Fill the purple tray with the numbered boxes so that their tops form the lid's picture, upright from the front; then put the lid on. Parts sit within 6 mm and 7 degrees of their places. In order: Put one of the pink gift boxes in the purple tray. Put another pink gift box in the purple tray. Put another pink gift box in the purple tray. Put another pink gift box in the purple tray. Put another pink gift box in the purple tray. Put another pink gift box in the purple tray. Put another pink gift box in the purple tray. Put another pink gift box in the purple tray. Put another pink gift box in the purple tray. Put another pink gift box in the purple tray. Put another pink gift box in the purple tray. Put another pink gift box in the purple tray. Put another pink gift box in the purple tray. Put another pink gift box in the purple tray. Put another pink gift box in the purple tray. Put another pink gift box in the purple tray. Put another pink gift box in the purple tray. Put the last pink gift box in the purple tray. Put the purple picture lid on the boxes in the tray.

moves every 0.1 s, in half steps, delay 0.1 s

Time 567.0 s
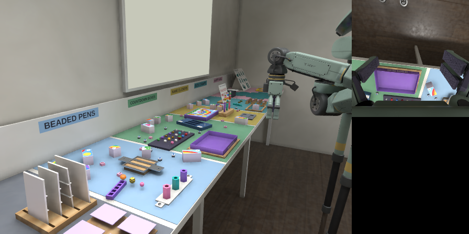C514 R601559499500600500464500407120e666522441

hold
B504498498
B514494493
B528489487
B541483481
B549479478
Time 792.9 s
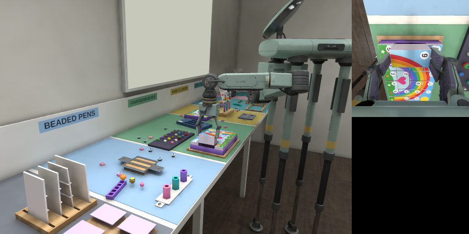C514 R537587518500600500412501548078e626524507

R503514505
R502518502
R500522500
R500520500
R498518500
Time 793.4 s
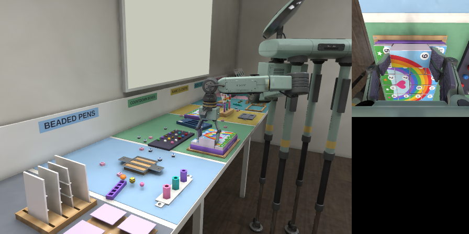C514 R537592519500600500412501548079e627526506

R498514500
R500510498
hold
hold
hold
R498500500500500502506
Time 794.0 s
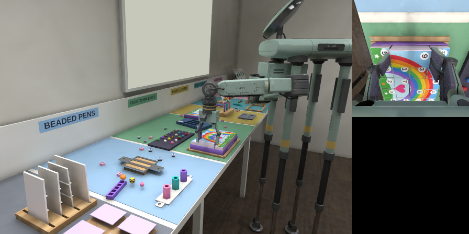C514 R537595519501600500413500548078e626528506

hold
hold
hold
R502492500
R502480500
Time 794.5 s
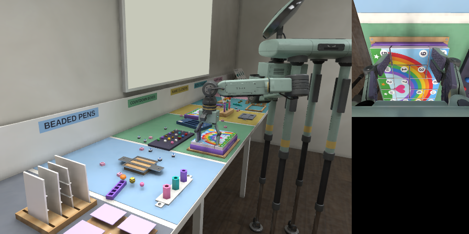C514 R537595519500600500413500548084e627528506

R500462500
R498444500
R500444500
R500458500
R500478500
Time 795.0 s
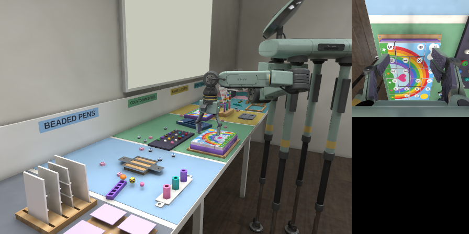C514 R537583519499600500413500549084e627523508

hold
hold
hold
R501500506500504500460
R502500514500510500460
R502500525500520500460
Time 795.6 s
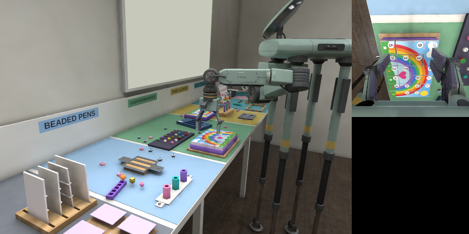C514 R537581520500600500414500550083e627521508

R502500537500526500460
R502500551500532498460
R504500563500536498466
R505500570500536500500
R505500574502538500500
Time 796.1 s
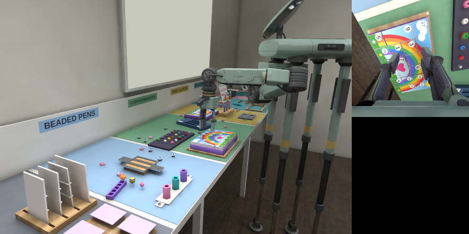C514 R538581533500600500431501572042e625521508

R505500574502538500500
R505500574500538500500
R505500574500538500500
R505500572502536500500e466508499
R505500572502536500500e460510500
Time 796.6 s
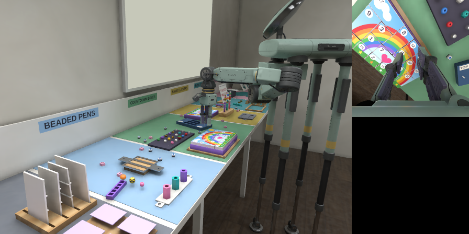C514 R539581553500600499461500592030e618521508

R507500572500538498500
R507500574500538498500
R505500572502536500500
R505500570502536500500
R505500574500538500500
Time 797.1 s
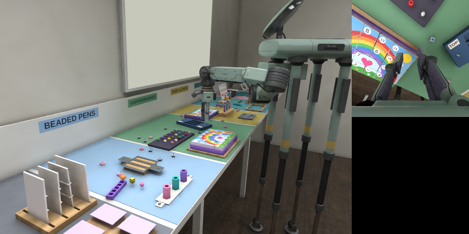C514 R541581573500600500495500600030e606522509

R505500574500538500500
R505500574502536500500
R505500574502536500500
R505500572500536500500
R505500572500538500500
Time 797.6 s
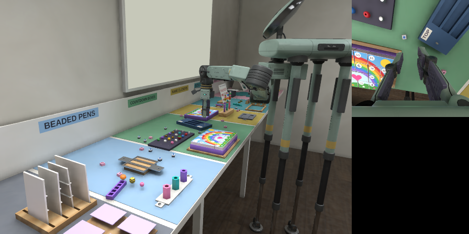C514 R542581593500600500530501595030e589520514

R505500572502538498500
R505500572502536498500
R505500574500536500500
R505500574500538500500
R505500574502538500500
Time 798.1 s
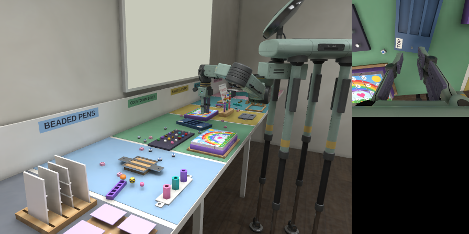C514 R543581613500600499562500579030e570519525

R505500572502536500500
R505500572502536500500
R505500572500538500500
R505500574500538500500
R507500574502538500500
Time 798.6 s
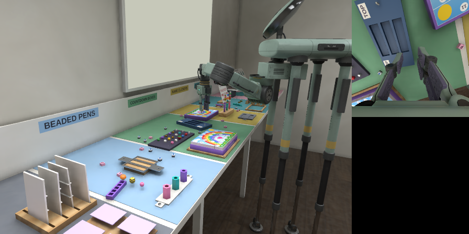C514 R544581633500600499585500552030e553518541

R507500574502538500500
R505500574502536500500e459512570
R505500574500536500500e461514571
R505500572500538500500
R505500572502538500500
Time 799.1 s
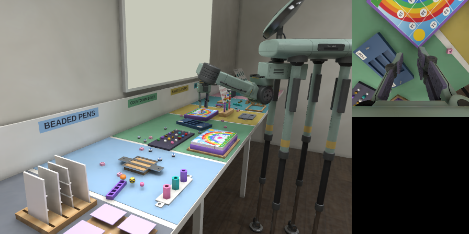C514 R546581653501600499598500519030e541520561

R505500572502536500500
R505500572502536500500
R505500572502536500500
R505500572500538502500
R505502570500538502500
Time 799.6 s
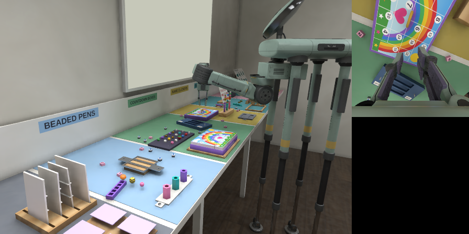C514 R547581673501600500599499484030e535523581

R506504566502536500500
R504512553502532500500
R502522539502528500500
R502522525502520500500
R500514514500512500500
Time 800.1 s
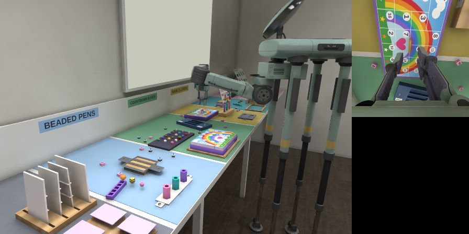C514 R548585687500600500589500455030e533526598

R501506506
hold
hold
hold
R500516500
R502532500
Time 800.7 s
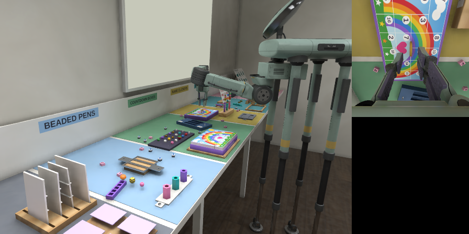C514 R548586689500600500588500452030e533528600

R502542500
R500540500
R500532500
R500520500
hold
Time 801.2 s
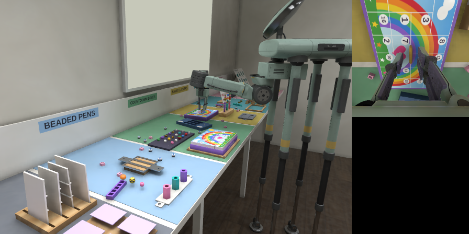C514 R548595689500600500588500452030e532532600

R500502500
R500500500502500500470
hold
R498500500500500500500
hold
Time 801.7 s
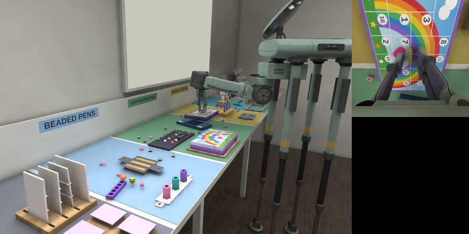C514 R548596689500600500588500452024e531533600

hold
hold
hold
hold
hold
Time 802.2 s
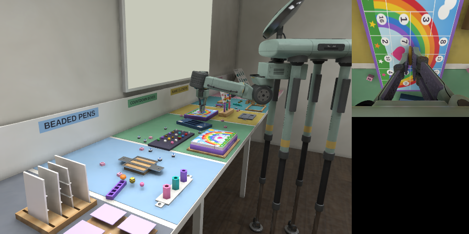C514 R548596689500600500588500452006e531533600

R500500500
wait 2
R500486500
R500468500
R501442496500496500500
R500424490500490500500
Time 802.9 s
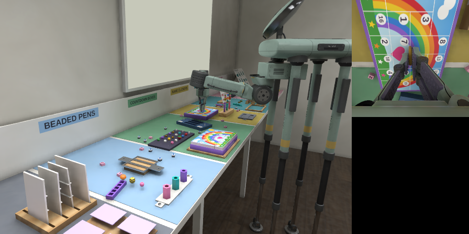C514 R548593689500600500588500452006e532531600

R500426476500478500500
R502442462500468500500
R502470448500464500500
R499490439498464500500
R499500439498464500500
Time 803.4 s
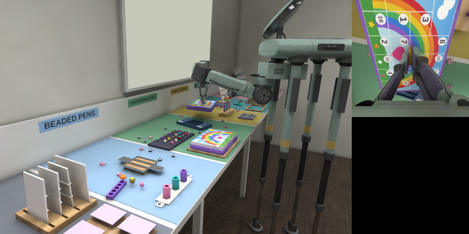C514 R548577680500600501596501473006e534522591

R499500439500462500500
R500498435500462500500
R500498433498462498500
R500500437498464498500
R500500437500462500500e512516437
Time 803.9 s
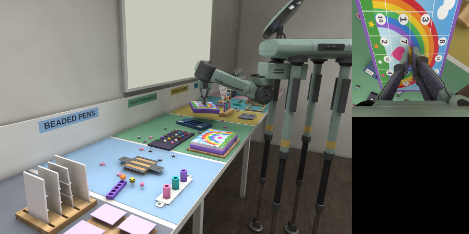C514 R548577663500600500600500508006e538518573

R502500438500462500500e508534438
R500500435498462500500e516520440
R500500435498464500500
R500500435498464500500
R500500437500462500500
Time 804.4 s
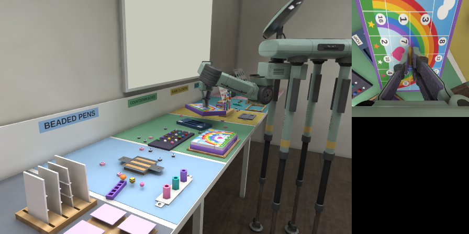C514 R549577646500600500590500543006e543522555

R500500437500462500500
R502500438500464498500
R502498438498464498500
R500498437498462500500
R500500435498462500500
